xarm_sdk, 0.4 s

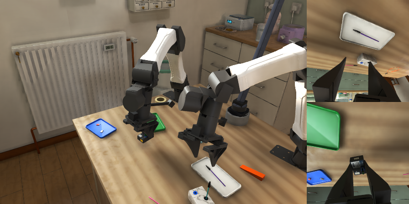R 409 -134 54, 16 0 -99, -4 100 -1, 34. L 380 115 86, 39 13 -91, -5 99 12, 63. Camera 856 426 617, -56 -66 -51, -76 65 0
right.set_servo_cartesian([409.2, -134.2, 53.8, -179.7, 9.4, -177.6])
right.set_gripper_position(387)
left.set_servo_cartesian([379.6, 115.1, 85.7, 172.5, 23.4, 179.9])
left.set_gripper_position(714)

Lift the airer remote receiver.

right.set_servo_cartesian([402.6, -122.9, 19.5, -179.8, 10.1, -180.5])
right.set_gripper_position(274)
left.set_servo_cartesian([373.1, 47.8, 75.5, 177.9, 34.2, 181.4])
